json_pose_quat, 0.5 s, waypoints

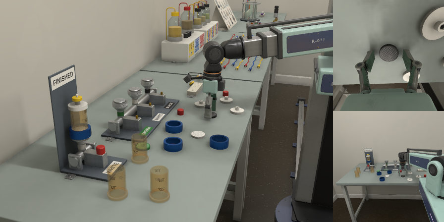R 243 -495 17, 0 0 -100, -100 1 0, 67. Base. Camera 1538 -229 560, -88 -30 -38, -32 95 0
{"arm": {"position": [0.243, -0.495, 0.017], "rotation": [0.002, 0.705, -0.710, 0.000], "gripper": 0.067}, "base": [0.000, 0.000, 0.000]}

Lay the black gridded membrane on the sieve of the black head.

{"arm": {"position": [0.243, -0.494, 0.017], "rotation": [0.001, 0.705, -0.709, 0.001], "gripper": 0.043}}
